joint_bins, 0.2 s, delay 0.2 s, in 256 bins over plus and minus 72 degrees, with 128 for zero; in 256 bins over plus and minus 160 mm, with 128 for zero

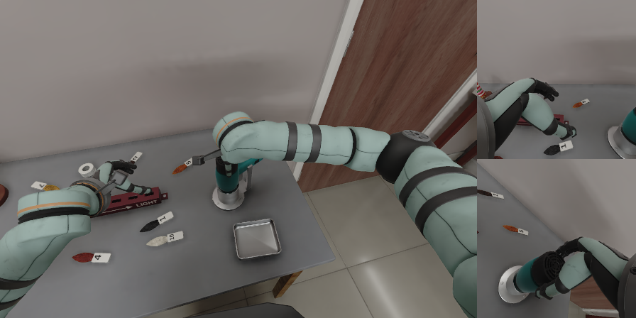R joints 68 37 -65 107 69 -106 115, 502 -51 182, 0 1 -100, 100 -4 0, 69, tips 13 -2 104, 18 80 105, 4 80 105. L joints 22 39 -24 138 46 -105 130, 442 153 226, 35 -54 -77, -84 -54 0, 64, tips 12 -1 104, 18 -78 105, 3 -78 105. Torso joints 280. Base. Camera 119 -13 644, 64 -11 -76, -16 -99 1

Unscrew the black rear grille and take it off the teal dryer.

129 127 127 127 131 124 135 220 128 128 128 128 128 128 128 128 128 128 128 128 128 128 128 128 204 128 128 128 128 128 128 128 128 128 128 128 128 128
